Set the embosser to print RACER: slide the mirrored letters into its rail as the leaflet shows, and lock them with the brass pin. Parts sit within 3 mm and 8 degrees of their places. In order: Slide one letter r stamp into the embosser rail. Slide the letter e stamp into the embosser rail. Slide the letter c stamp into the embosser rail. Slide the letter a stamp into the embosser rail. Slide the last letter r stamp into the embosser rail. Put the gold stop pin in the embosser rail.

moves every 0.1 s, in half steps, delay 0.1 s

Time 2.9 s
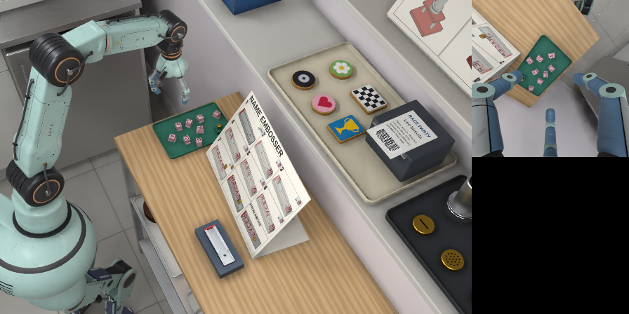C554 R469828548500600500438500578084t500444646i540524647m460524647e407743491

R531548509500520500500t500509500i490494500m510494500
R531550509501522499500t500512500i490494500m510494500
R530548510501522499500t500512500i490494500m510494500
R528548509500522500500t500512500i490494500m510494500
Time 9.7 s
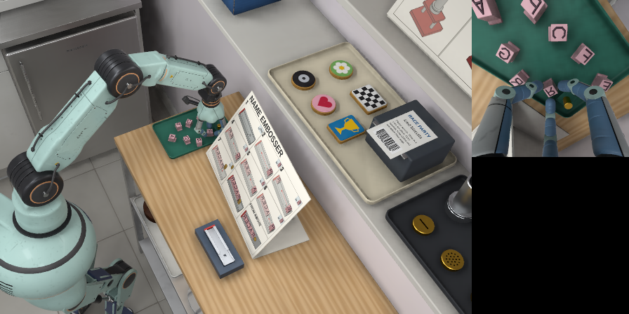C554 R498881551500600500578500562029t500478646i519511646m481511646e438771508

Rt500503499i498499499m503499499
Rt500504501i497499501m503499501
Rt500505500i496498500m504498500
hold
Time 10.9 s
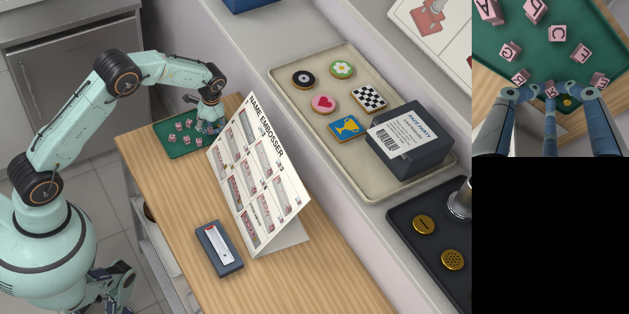C554 R498877551500600500578500562020t500483646i516509646m485509646e437770508

R500472500
R500486500
R500496500
hold
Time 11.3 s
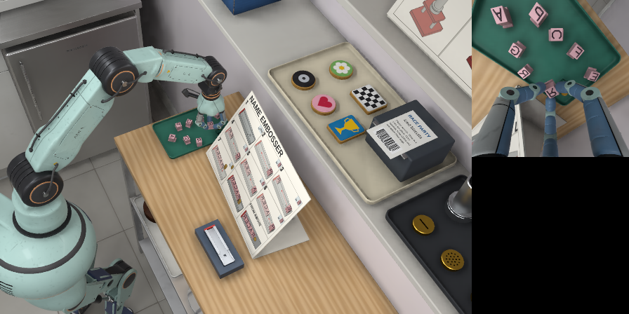C554 R498871551500600500578500562020t500483646i516509646m485509646e435767506

hold
R484494501500498500500
R469488497
R458486469500496500500
R455484435500494500500
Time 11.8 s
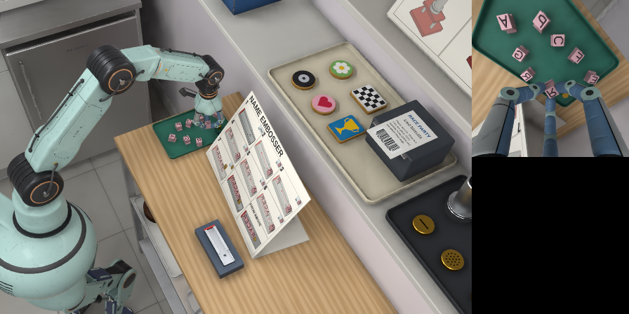C554 R494870551500600500578500563020t500483646i516509646m485509646e433765506

R468486402500492500500
R486490384500492500500
R500494376500492500500
R507494374499492501500
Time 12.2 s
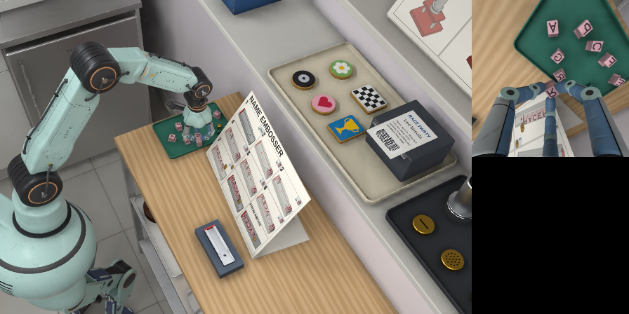C554 R488868535500600500575499566020t500483646i516509646m485509646e426754496

R515496376499492501500
R519496374497492500500
R522498374497492500500
R524498377499492501500
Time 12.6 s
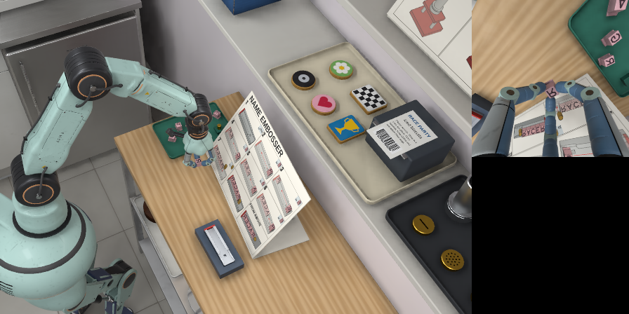C554 R490867504500600501570499571020t500483646i516509646m485509646e425749485

R527500380499492501500
R530500377497492500500
R533500377497492500500
R534500378499492499500
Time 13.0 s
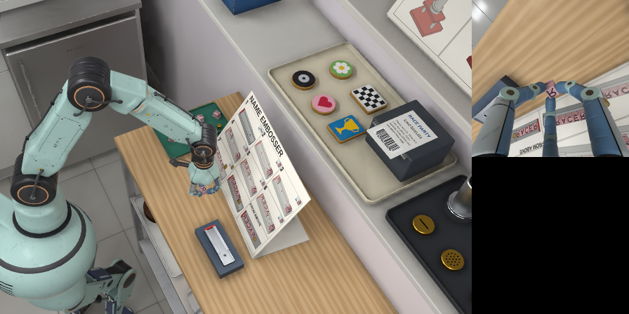C554 R496866478500600501566500575020t500483646i516509646m485509646e428749476

R539502380499492499500
R539504380497492500500
R543506381497492500500
R546506384499492499500
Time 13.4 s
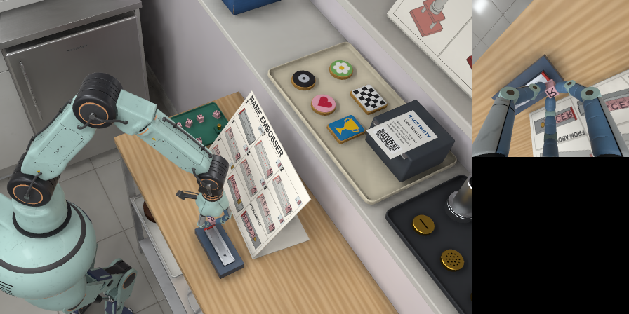C554 R503867451500600501561500579020t500483646i516509646m485509646e435752465

R546508395499492499500
R541510411497494500500
R531510435497496500500
R521508459499498499500
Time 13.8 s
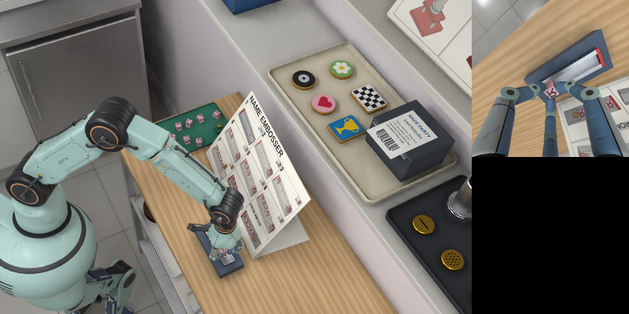C554 R512868429499600501556500583020t500483646i516509646m485509646e444759454

R511504483
R504502496
hold
R500500500
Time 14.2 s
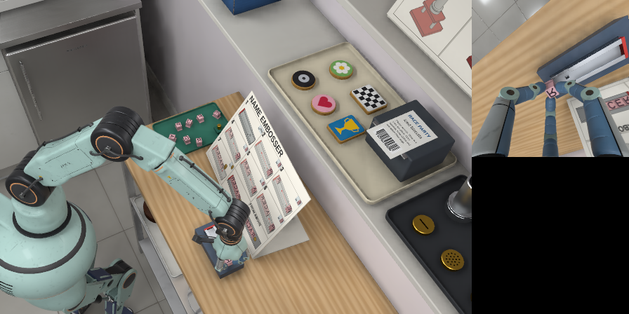C554 R515869423500600500555500583020t500483646i516509646m485509646e446762451

hold
R507506501500496500500
R513512504500494500500
R511512503
R504510501
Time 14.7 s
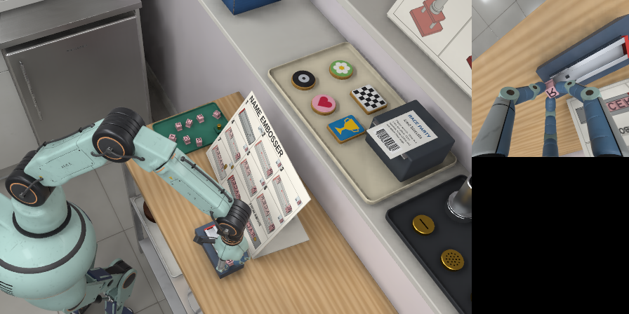C554 R517871423500600500554500584020t500483646i516509646m485509646e447763451

R499508501
R497508503
R496506507
R493504513
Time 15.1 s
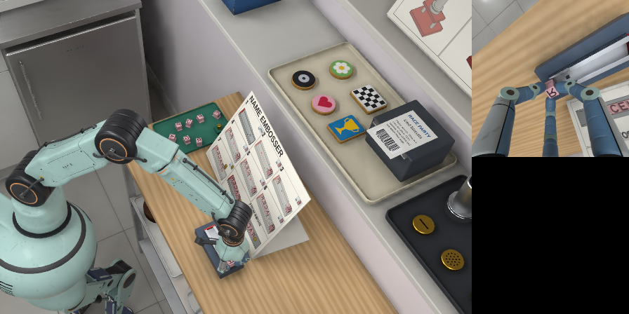C554 R517873424500600500553500585020t500483646i516509646m485509646e448764451

R490500518
R489500520t500501500m502499499
R491500514i499500500m501500500
R494500508t500499500i501501500m499501500
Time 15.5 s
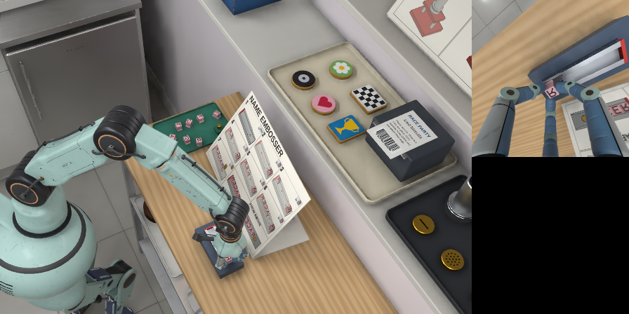C554 R515873427500600500553500585020t500483646i516509646m485509646e447762453

Rt500497500i503502500m497502500
Rt500495500i505502500m496502500
Ri503502500
Rt500496500i502501500m497501500
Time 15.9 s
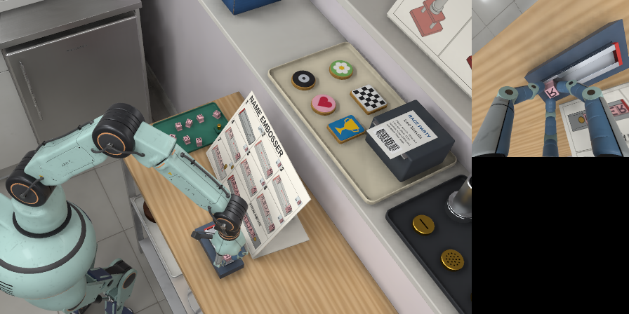C554 R514873428500600500553500585025t500480646i518511646m482511646e446762453

R500500500500506500500i501501500
R500500503500534500500
R500500506500566500500
R501500504500580500500i501500500
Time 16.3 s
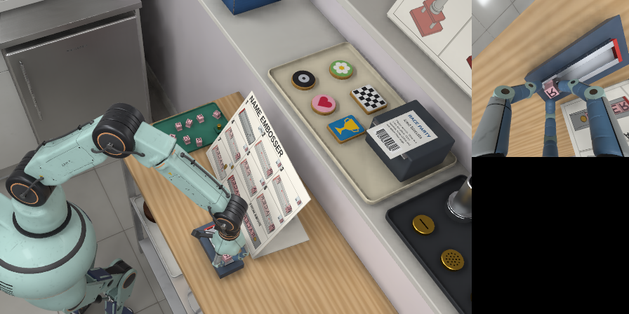C554 R514873429500600500562500578031t500476647i520512646m480512646e446762453

R501500501500582500500
R500500500500584500500
R499500501500580500500
R497498503500556500500
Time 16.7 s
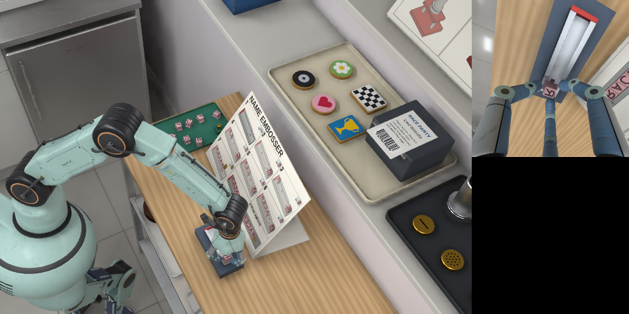C554 R514873429500600500596500528032t500476647i521512646m480512646e446762454

R496500507500532500500
R491500514
R487500521500504500500
R483500531
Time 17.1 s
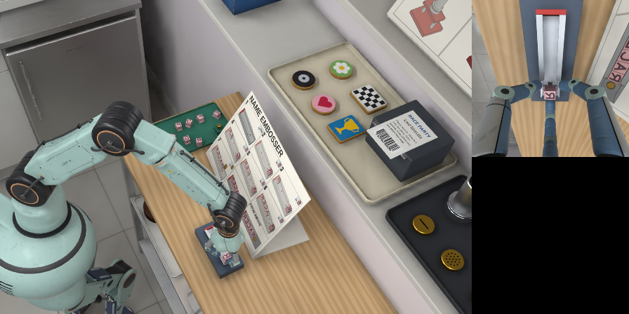C554 R513873431500600500600500499032t500476647i521512646m479512646e446761455

R477500540m499500500
R470500552
R464500561
R466500559
